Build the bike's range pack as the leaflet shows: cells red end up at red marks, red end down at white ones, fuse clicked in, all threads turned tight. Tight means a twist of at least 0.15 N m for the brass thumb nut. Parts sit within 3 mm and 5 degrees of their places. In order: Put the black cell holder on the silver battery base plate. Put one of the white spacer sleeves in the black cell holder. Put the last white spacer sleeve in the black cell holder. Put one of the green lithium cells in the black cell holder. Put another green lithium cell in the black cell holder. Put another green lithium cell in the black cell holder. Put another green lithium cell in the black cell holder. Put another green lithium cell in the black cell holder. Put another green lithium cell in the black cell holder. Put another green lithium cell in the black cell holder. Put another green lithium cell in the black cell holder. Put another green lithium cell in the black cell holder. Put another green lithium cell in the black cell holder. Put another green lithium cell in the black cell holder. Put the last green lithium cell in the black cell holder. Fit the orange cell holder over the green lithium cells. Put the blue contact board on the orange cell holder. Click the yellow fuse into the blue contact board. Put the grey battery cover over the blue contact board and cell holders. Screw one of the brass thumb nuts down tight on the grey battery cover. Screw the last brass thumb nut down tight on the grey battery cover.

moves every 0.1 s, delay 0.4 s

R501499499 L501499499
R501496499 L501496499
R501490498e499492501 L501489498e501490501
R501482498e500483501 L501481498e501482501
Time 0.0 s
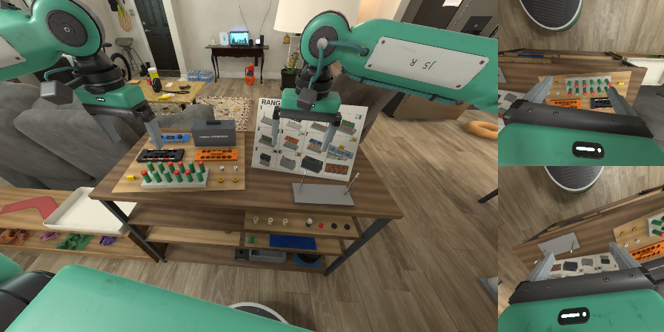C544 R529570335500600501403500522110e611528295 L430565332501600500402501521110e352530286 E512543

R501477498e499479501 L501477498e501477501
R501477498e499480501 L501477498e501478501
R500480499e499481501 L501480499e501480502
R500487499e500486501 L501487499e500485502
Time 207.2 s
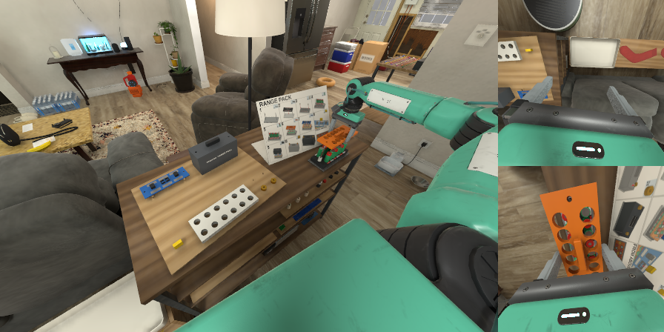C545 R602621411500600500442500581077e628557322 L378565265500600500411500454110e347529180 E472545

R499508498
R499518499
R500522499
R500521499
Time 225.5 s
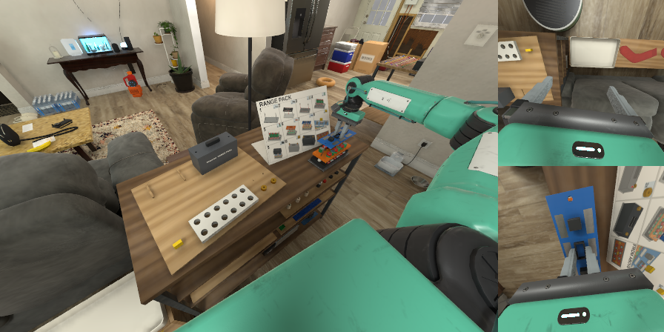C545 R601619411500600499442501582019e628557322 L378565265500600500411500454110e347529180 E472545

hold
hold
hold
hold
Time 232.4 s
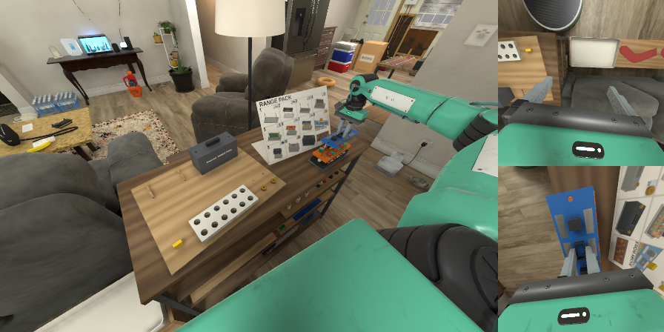C545 R604617408500600498442502582019e630558320 L378565265500600500411500454110e347529179 E472545

R508495493
R502497497
hold
hold
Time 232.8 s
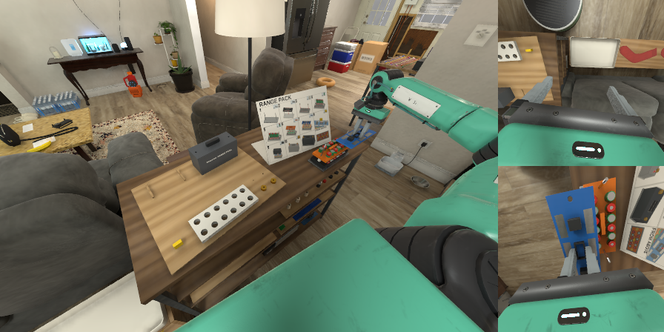C545 R616612401500600498442501582019e636562311 L378565265500600500411500454110e347529180 E472545

hold
hold
hold
hold
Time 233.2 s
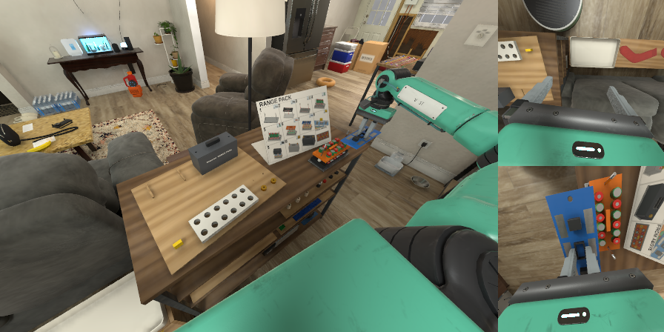C545 R619610399500600498442502582019e637563309 L378565265500600500411500454110e347529180 E472545

hold
R490502505
R481505512
R475507515
R473508516
R473508516
R475508514
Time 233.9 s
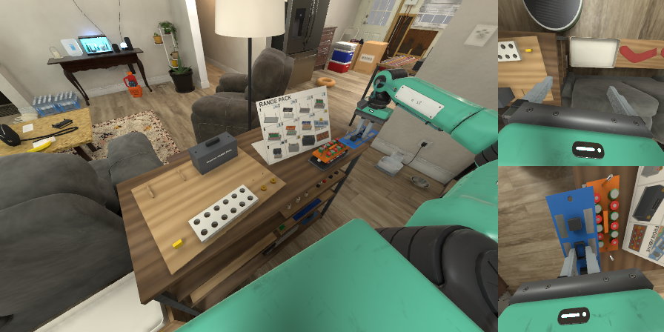C545 R616611401500600498442502582019e636562310 L378565265500600500411500454110e347529180 E472545

R482508510e488492514
R490507505
R496503501
hold
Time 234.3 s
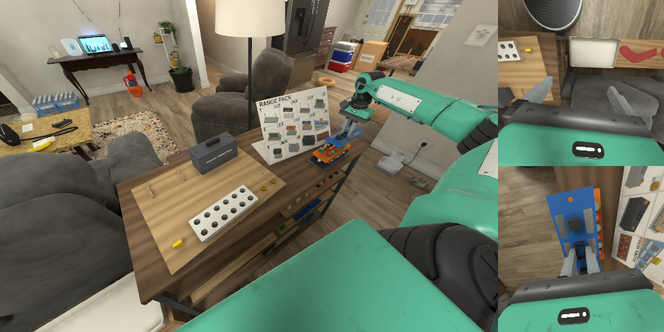C545 R607615407500600498442502582019e631559319 L378565265500600500411500454110e347529180 E472545

hold
hold
hold
hold
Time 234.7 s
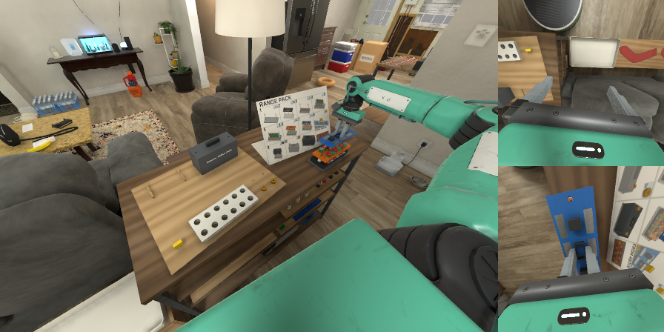C545 R601619411500600498442502582019e627557323 L378565265500600500411500454110e347529180 E472545

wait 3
R500499499
R500501499
R500503499
R500503499
R500504498
R500506498
R500499499
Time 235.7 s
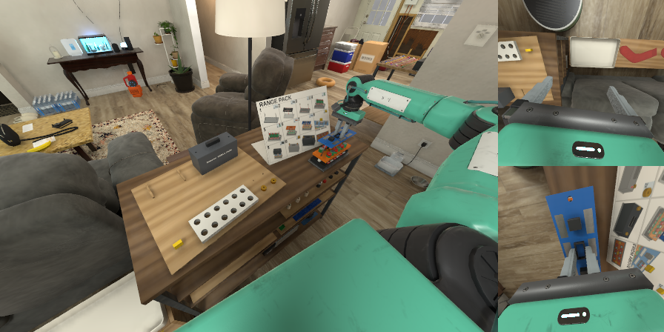C545 R601619411500600498442502582019e627557323 L378565265500600500411500454110e347529180 E472545

hold
hold
hold
hold
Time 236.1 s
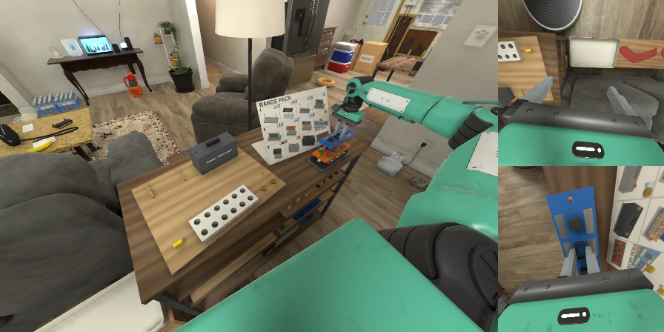C545 R601620411500600499442501582019e628557323 L378565265500600500411501454110e347529180 E472545

hold
R500497498
R500496498
hold
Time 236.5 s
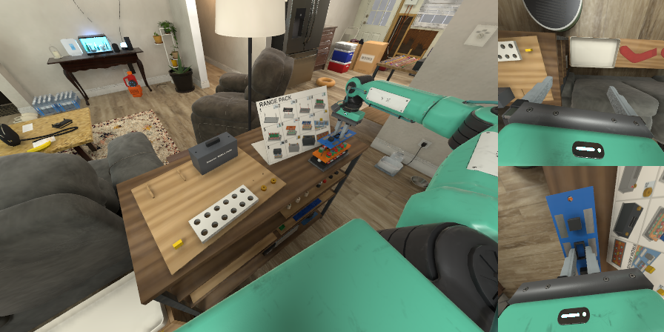C545 R601620411500600498442501582019e627557323 L378565265500600500411500454110e347529180 E472545

R499497499
hold
hold
hold
hold
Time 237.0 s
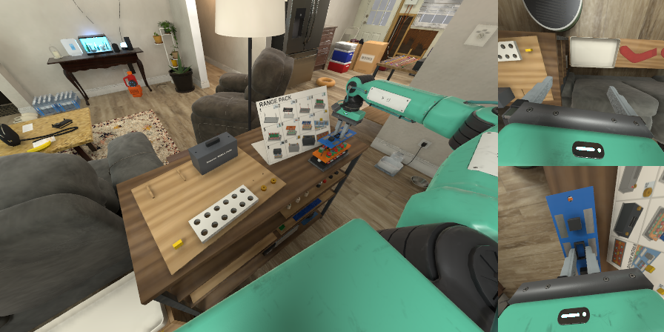C545 R601619411500600498442502582019e627557323 L378565265500600500411500454110e347529180 E472545

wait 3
R503495497
R507491494
R515488488
R523487483
R530487479
R531487478
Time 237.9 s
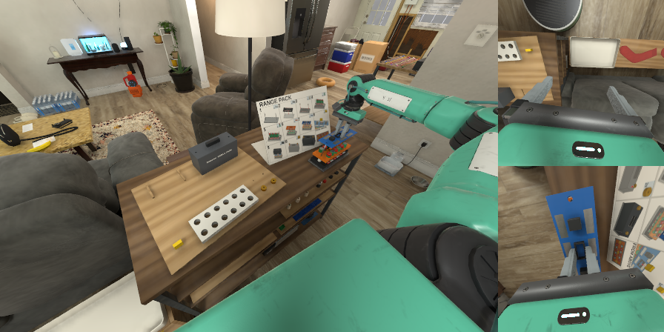C545 R602618410500600498442502582019e628557322 L378565265500600500411500454110e347529179 E472545

R525489482
R516492488
R508495494
hold
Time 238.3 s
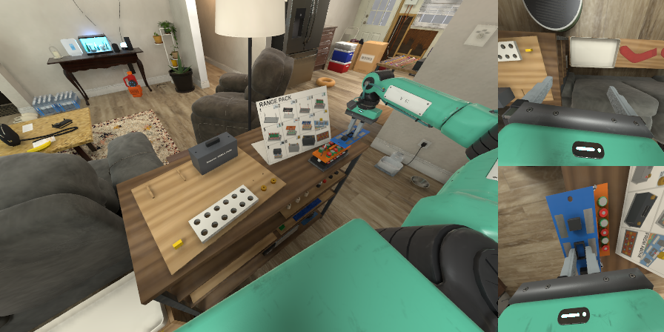C545 R613613403500600498442501582019e633560315 L378565265500600500411500454110e347529180 E472545

hold
hold
R500499498
hold
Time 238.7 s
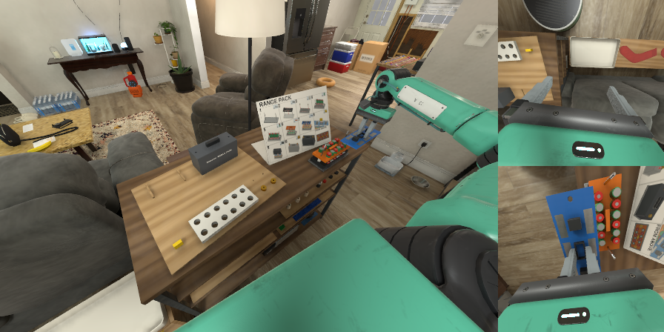C545 R619611399500600498442501582019e637563309 L378565265500600500411500454110e347529180 E472545

hold
hold
hold
R490501505
R480505511
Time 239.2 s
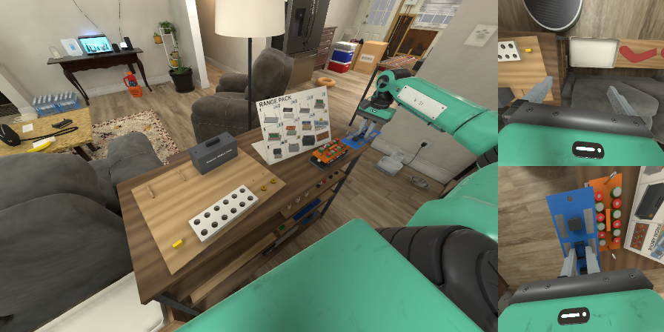C545 R619611399500600498442502582019e637563309 L378565265500600500411500454110e347529180 E472545

R475508515
R473508517
R474508516
R476508514
R482508510e488493514
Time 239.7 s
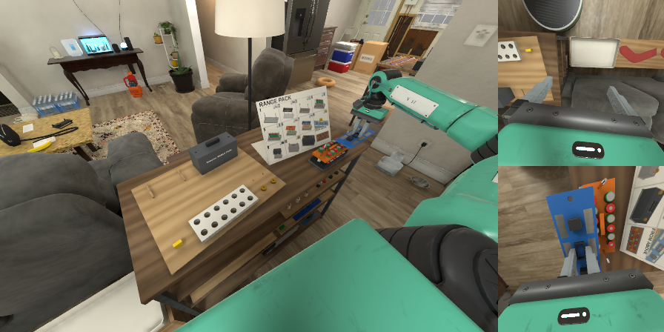C545 R614613402500600498442502582019e635561312 L378565265500600500411500454110e347529180 E472545

R489507505e492495510
R496503501e496497505
hold
hold
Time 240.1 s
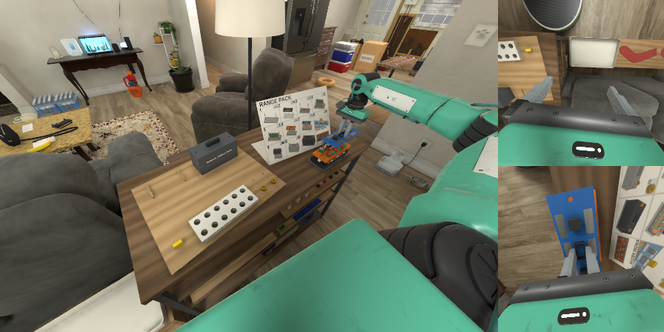C545 R604616409500600498442502582019e629558321 L378565265500600500411500454110e347529180 E472545

hold
hold
hold
hold
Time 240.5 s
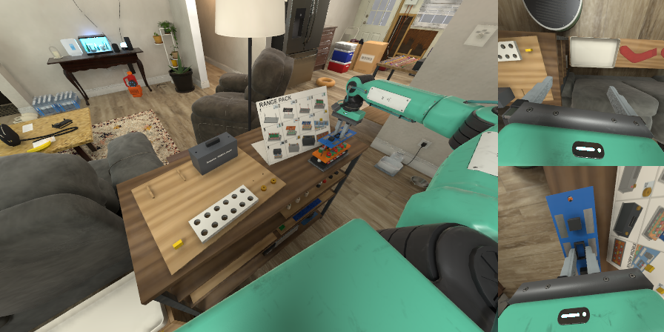C545 R601619411500600498442502582019e627557323 L378565265500600500411500454110e347529180 E472545

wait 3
R500501499
R500503498
R499504498
R500505498
R500499499
hold
hold
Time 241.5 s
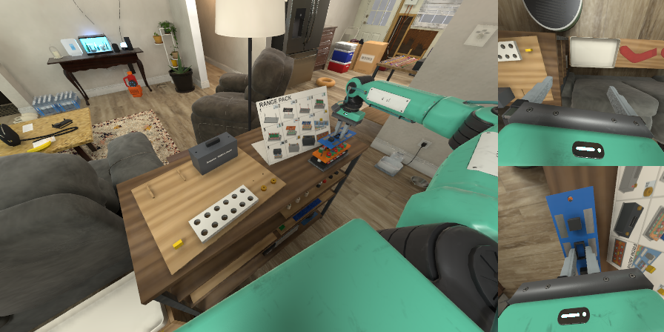C545 R602620411500600498442501582019e627557323 L378565265500600500411500454110e347529180 E472545

hold
hold
hold
R501497499
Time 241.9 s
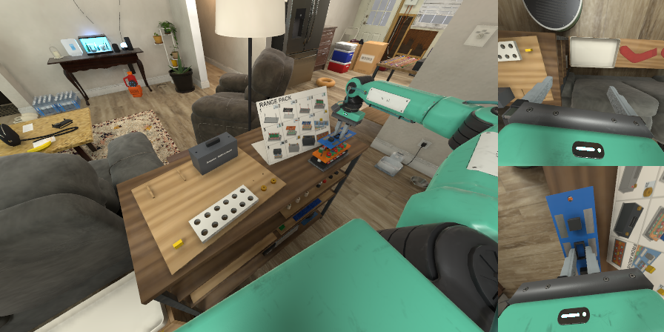C545 R601620411500600498442502582019e627557323 L378565265500600500411500454110e347529180 E472545

R502496500501500501500
R502496500
hold
hold
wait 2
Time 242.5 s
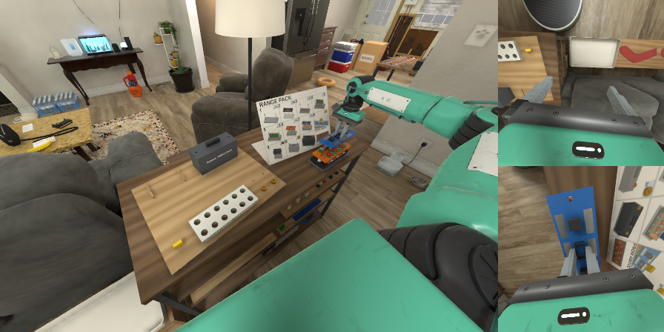C545 R602619411499600499442501582019e628557322 L378565265500600500411500454110e347529180 E472545

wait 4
R499499499
R499501498
R500503498
R500504498
R500504499
R500502499
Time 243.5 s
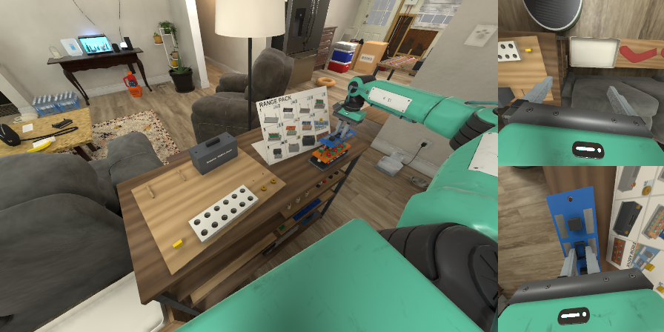C545 R602619411499600499442500582019e628557322 L378565265500600500411500454110e347529180 E472545

hold
hold
R500508498
R500518498
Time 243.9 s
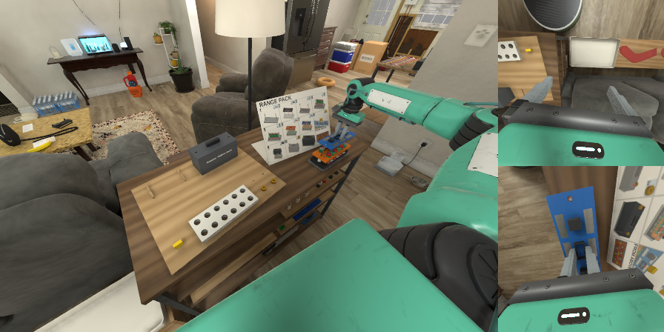C545 R602621411499600499442500582019e628558322 L378565265500600500411500454110e347529180 E472545

R500521499
R500520499
R500513499
R500507498
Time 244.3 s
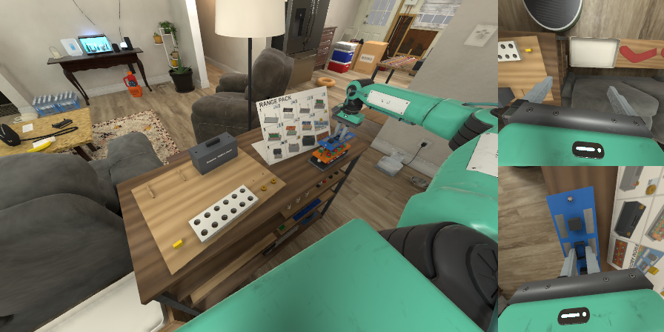C545 R602623411499600499442500582019e628558323 L378565265500600500411500454110e347529180 E472545

R499502498
hold
hold
R500499499500500500500
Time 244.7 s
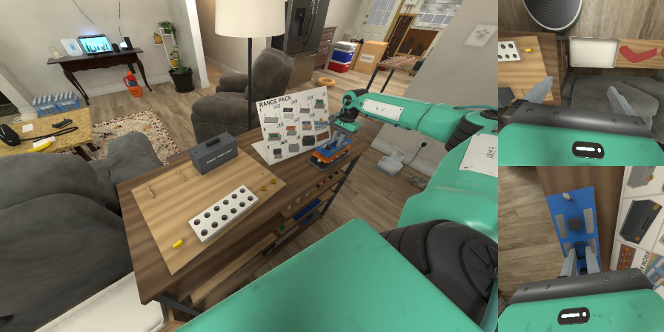C545 R602632411499600499442501582019e627559323 L378565265500600500411500454110e347529179 E472545

hold
hold
hold
R500499499500500500512
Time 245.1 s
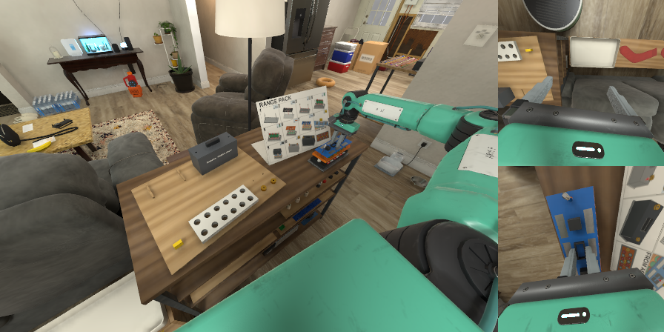C545 R602633411499600499442500582019e627559324 L378565265500600500411500454110e347529180 E472545

hold
hold
hold
R500497498
R499489498500500499500
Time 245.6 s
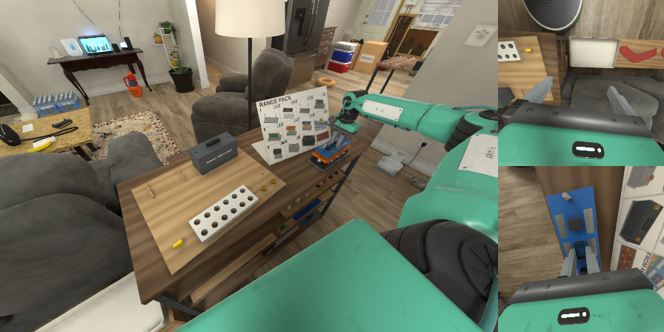C545 R602633411498600499442500582025e627559324 L378565265500600500411500454110e347529180 E472545

R498478497
R488470491
R476469483501499500500
R466475476
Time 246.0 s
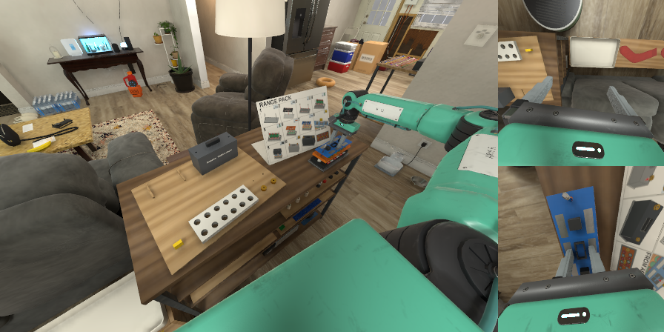C545 R602632411499600499442500582031e627559324 L378565265500600500411500454110e347529180 E472545

R460484471500499500500
R456491469499499500500
R455495469
R456498469
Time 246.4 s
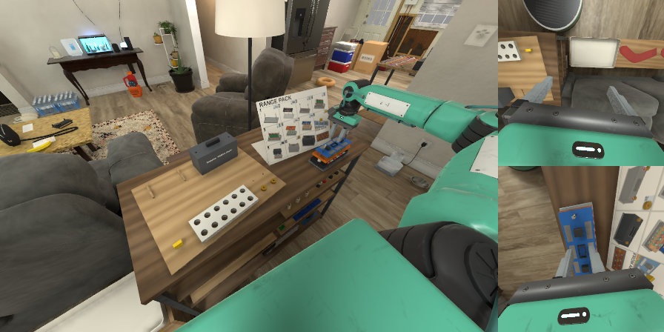C545 R595620406499600500442500581031e629559321 L378565265500600500411500454110e347529180 E472545

R456500469500499500500
R456502468e493495508
R456503469e491493511
R455504469499499501500e489492513
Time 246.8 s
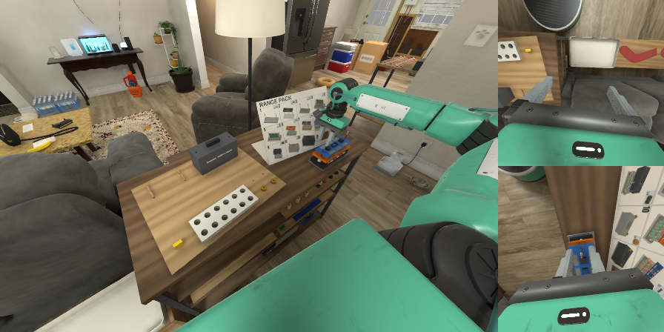C545 R576617394500600500441500581031e631559319 L378565265500600500411500454110e347529180 E472545

R456505468
R457504469
R456504469500499500500
R456505469
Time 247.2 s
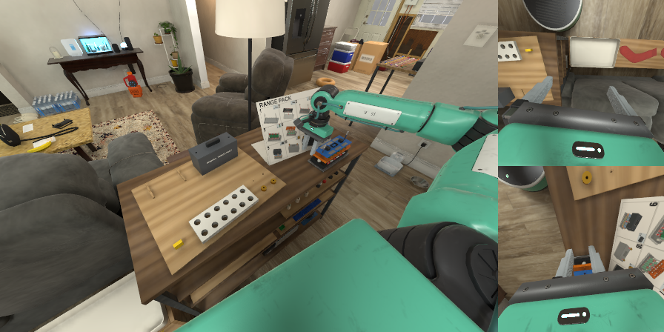C545 R556618381500600500440500580031e629558322 L378565265500600500411500454110e347529180 E472545

R456504470e473490524
R456504470e469487525
R457504469500499501500
R457504469
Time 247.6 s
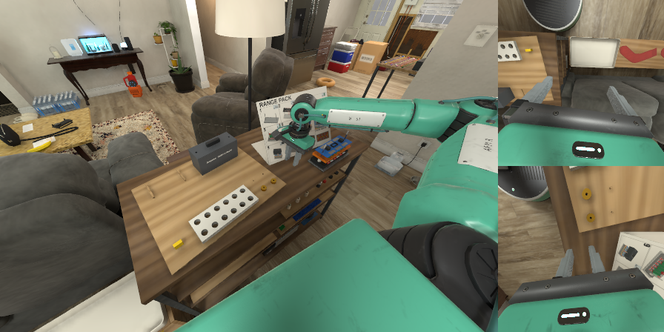C545 R537620368500600500439500579031e622555329 L378565265500600500411500454110e347529180 E472545

R457504469500499500500
R457504469e455492525
R457505470e452494523
R457504470499499501500e449494520
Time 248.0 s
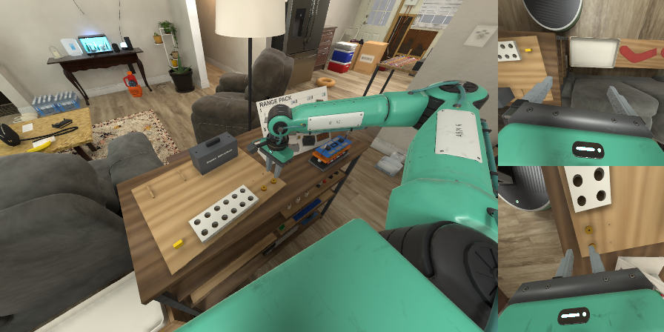C545 R520622357500600500439500579031e609550340 L378565265500600500411500454110e348529180 E472545

R457504470
R458504470500499500500
R457504470
R457504470
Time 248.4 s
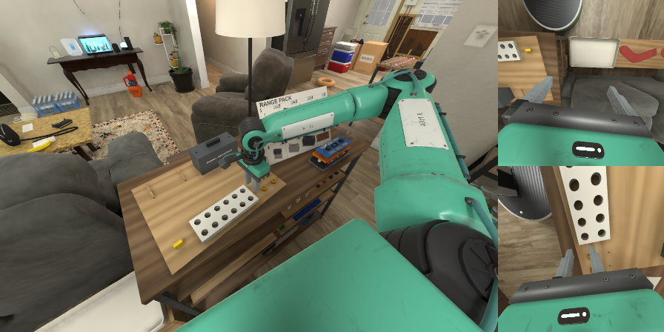C545 R500625344500600500438500578031e590547350 L378565265500600500411500454110e348529180 E472545

R457505469500499501500e443502505
R458504470e441501500
R458504470e443503497
R458505470e445504494
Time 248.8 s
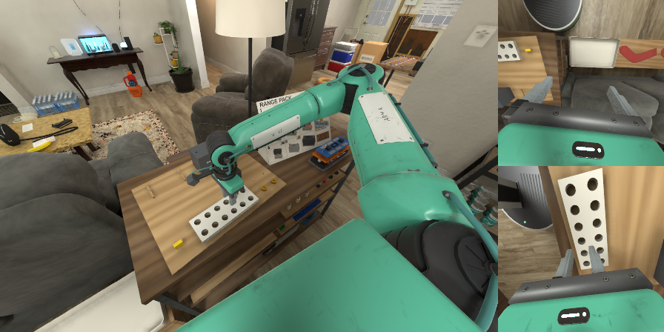C545 R481627331501600500437501577031e566546357 L378565265500600500411500454110e348529180 E472545

R458505470500499500500e445507491
R459508472e448510489
R463513474500499501500e453513487
R475517481
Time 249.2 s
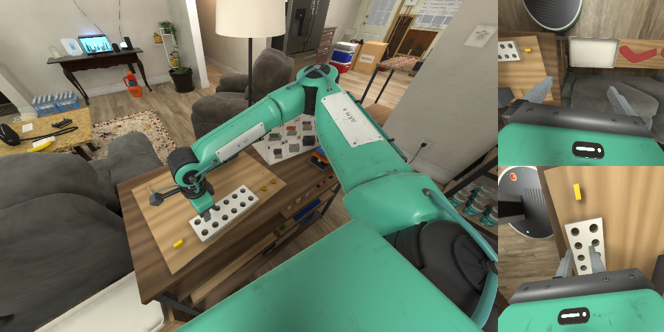C545 R459629316500600500436500577031e540547358 L378565265500600500411501454110e348529180 E472545

R488518490
R497512497
R500504500
R501500500
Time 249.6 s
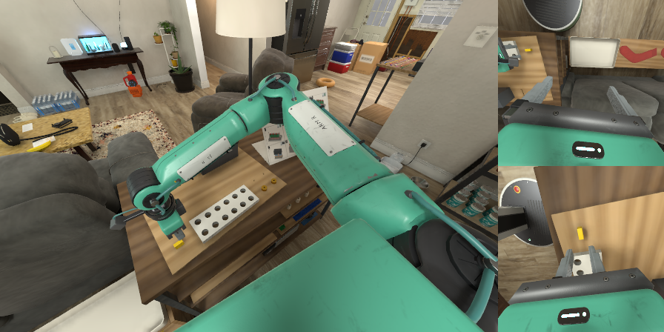C545 R442634304501600500435501576031e517550353 L378565265501600500411501454110e348529180 E472545

hold
hold
hold
R503500500
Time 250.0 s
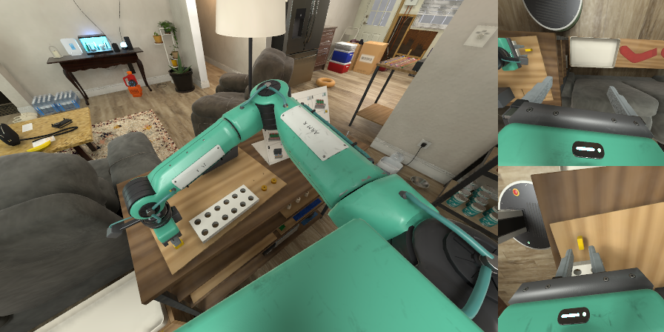C545 R439638303500600500435500576031e512554352 L378565265500600500411501454110e348529180 E472545

R504500500
hold
hold
R501500500
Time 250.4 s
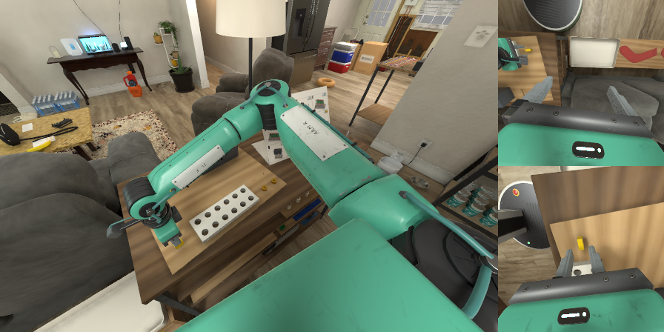C545 R440638303500600500435500576031e513554352 L378565265501600500411501454110e348529180 E472545

R501507500
R501514499
R501516498
R500515499
R501514499
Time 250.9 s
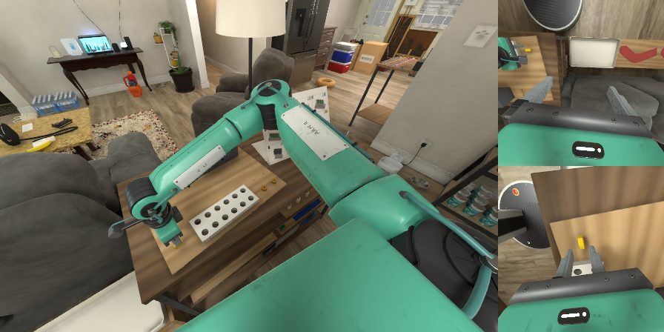C545 R440639303500600500435500576031e513554352 L378565265501600500411501454110e348529180 E472545

R502511499
R501506499
hold
R501499500
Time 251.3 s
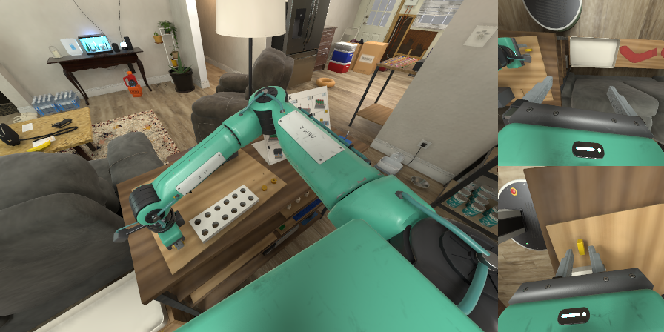C545 R440646303500600500435500576031e512559352 L378565265501600500411501454110e348529180 E472545

R501499500500500500469
hold
hold
hold
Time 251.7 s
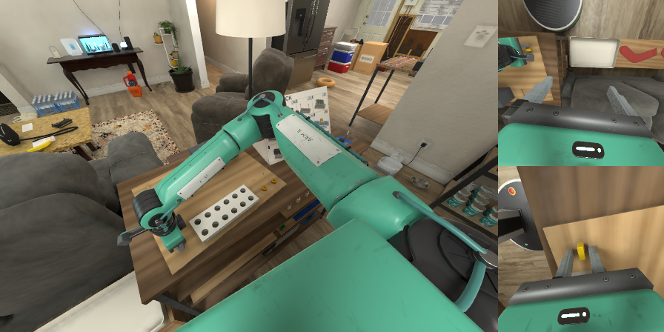C545 R440649303500600500435500576031e511561352 L378565265501600500411501454110e348529180 E472545

hold
hold
R502487500
R505475502
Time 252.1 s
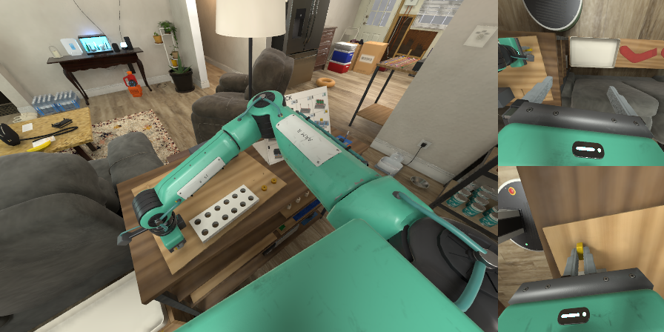C545 R440649303500600500435500576011e511561352 L378565265501600500411501454110e348529180 E472545

R516471510
R529474518
R539480525500501500500e544483512
R545487529e552486512
R546490530e556490510
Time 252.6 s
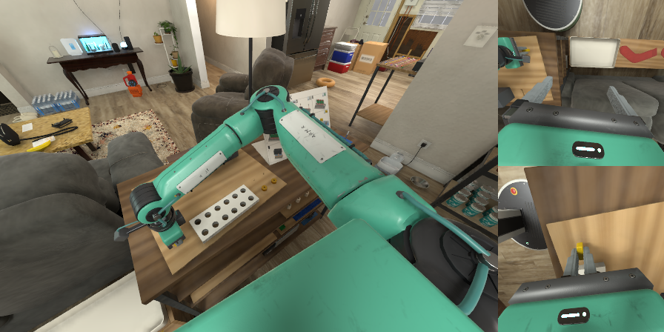C545 R441642304500600500435500576011e513558352 L378565265501600500411501454110e348529180 E472545

R546491530500501499500e556492506
R547491530
R546490530500501500500
R546490530500501500500
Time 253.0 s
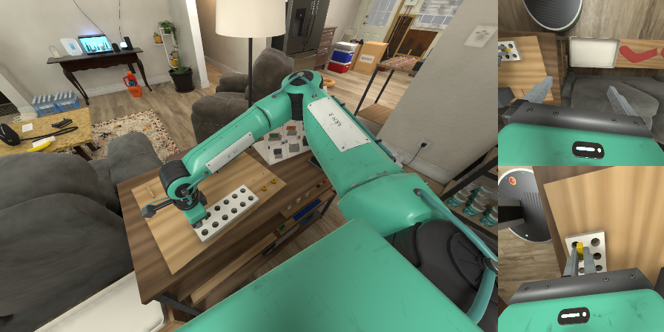C545 R458635315500600500436500577011e532551357 L378565265501600500411501454110e348529180 E472545

R547491530e558496491
R546491530500501499500e557496488
R546491530e555499484
R546491530e553502481
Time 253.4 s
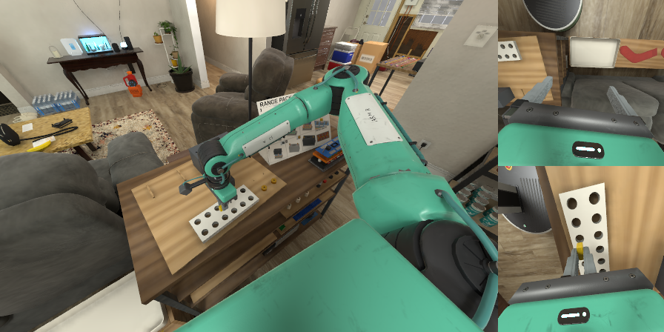C545 R478631328500600500437500577011e558548358 L378565265501600500411501454110e348529180 E472545

R546491531e549504479
R545490531500501500500e546505477
R545491530e542507476
R546491530e538508475
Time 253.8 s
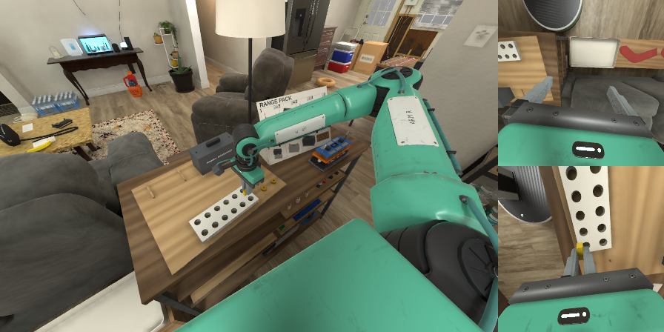C545 R496628340500600499437500578011e584547353 L378565265501600500411501454110e348529180 E472545

R546490530501501499500e534505475
R545491530
R545490530
R545490530500501500500
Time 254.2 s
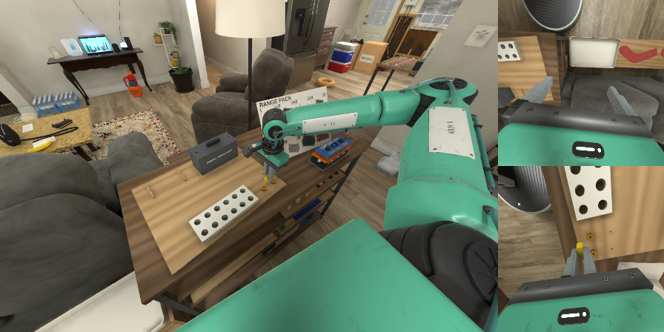C545 R518623355500600499438501578011e606549342 L378565265501600500411501454110e347529180 E472545

R545491530
R545491530500501499500
R545490531501501499500
R545490531
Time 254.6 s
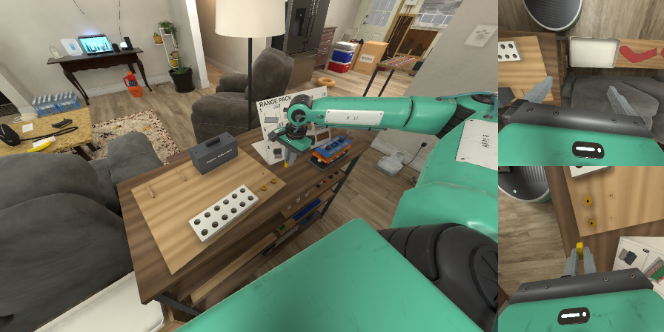C545 R539619368500600499439501579011e620553331 L378565265501600500411501454110e347529180 E472545

R546491530e506501492
R545493530500501499500e504499495
R545494530e501499498
R545496530501501499500
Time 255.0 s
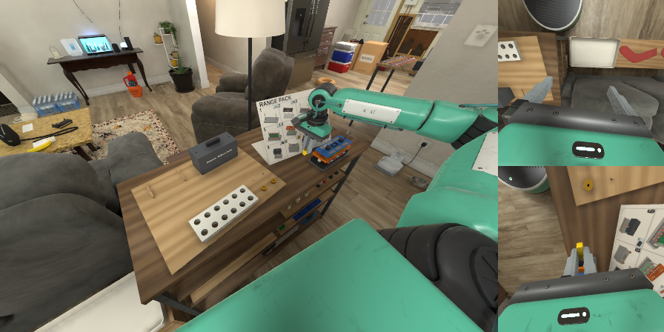C545 R559615382500600499440501580011e628557322 L378565265500600500411501454110e347529180 E472545

R545497531
R545503531501501500500
R542508530
R532518522501501499500
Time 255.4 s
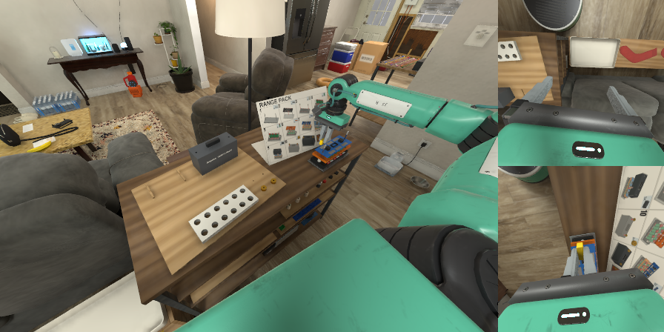C545 R579613395501600499441502581011e630557319 L378565265500600500411501454110e347529180 E472545

R520525514
R509526506
R501521501
R499511499
